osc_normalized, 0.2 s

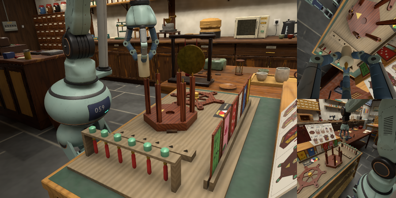R 418 -113 1103, 0 -1 -100, 98 18 -1, 30, tips 0 -23 146, 20 11 146, -20 11 146. Base. Camera 802 -658 1212, -53 77 -36, 84 54 -6

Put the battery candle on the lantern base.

[0.019, 0.284, 0.002, 0.008, 0.000, -0.086, 0.78, 0.000, 0.000, 0.000, 0.000, 0.000, 0.000, 0.000, 0.000, 0.000, 0.000, 0.000, 0.000]
